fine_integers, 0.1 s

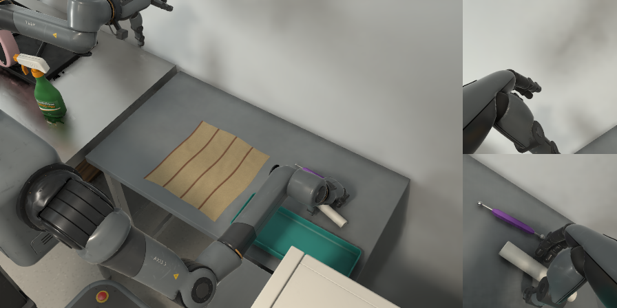R 605 -467 23, 0 0 -100, 97 -22 0, 53, tips 17 12 123, 27 81 124, 6 82 125, -16 82 121. L 597 97 379, 44 -1 -90, -90 0 -44, 96, tips 17 13 122, 29 -106 123, 6 -107 125, -18 -107 121. Base. Camera -105 -698 1131, 50 38 -78, 60 -80 0
60519,-46685,2346,24545,19568,4,5306,1696,1210,12333,2671,8145,12448,560,8187,12463,-1573,8212,12118,59710,9653,37897,-19634,19767,-4689,9600,1693,1269,12195,2906,-10601,12348,560,-10697,12458,-1799,-10697,12102,0,0,0

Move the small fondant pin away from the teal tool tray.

60549,-46680,1852,24540,19560,13,5290,1705,1198,12333,2643,8151,12445,560,8158,12512,-1581,8197,12116,59737,9658,37880,-19636,19768,-4686,9600,1684,1263,12196,2906,-10597,12349,560,-10689,12459,-1799,-10703,12099,-1,0,4
